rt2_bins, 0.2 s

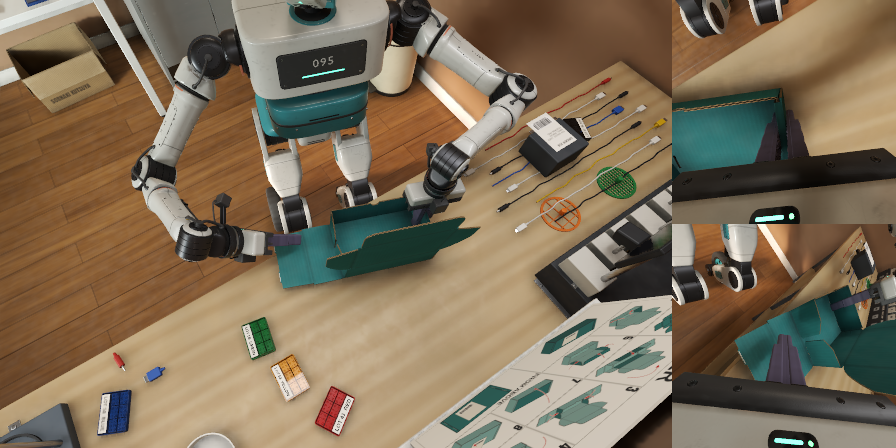R 441 -154 67, -13 73 -67, 55 62 56, 0. L 454 168 16, 1 -6 -100, 2 100 -6, 9. Base. Camera 840 -159 929, -43 12 -90, 27 96 0

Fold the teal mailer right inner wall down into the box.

0 129 105 128 114 74 164 255 129 128 128 124 128 128 246 128 128 128
